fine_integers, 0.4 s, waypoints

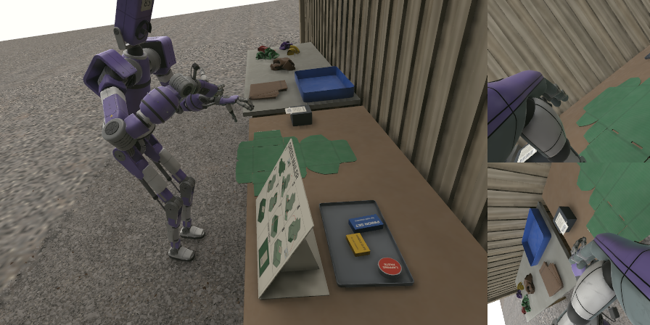R 438 -49 1177, -19 97 13, 62 22 -75, 96, tips 15 -12 123, 21 106 124, 4 106 125, -13 107 122. L 505 110 935, 58 -7 -81, -80 9 -59, 96, tips 15 12 123, 21 -106 124, 4 -106 125, -13 -107 122. Base. Camera 932 -1245 1532, -27 80 -53, 96 24 -13
43833,-4858,117719,-13137,-6340,-4257,9600,1505,-1207,12306,2109,10567,12423,397,10635,12531,-1253,10673,12161,50516,10951,93479,-17659,19763,-6408,9600,1508,1201,12308,2107,-10570,12422,401,-10624,12529,-1251,-10689,12155,0,0,0

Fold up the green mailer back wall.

50588,-11714,122474,-5314,5933,-1457,9600,1492,-1200,12307,2112,10562,12425,393,10631,12533,-1256,10666,12164,50506,10938,93448,-17724,19776,-6370,9600,1508,1201,12308,2107,-10566,12423,401,-10620,12530,-1251,-10690,12154,1,-2,0
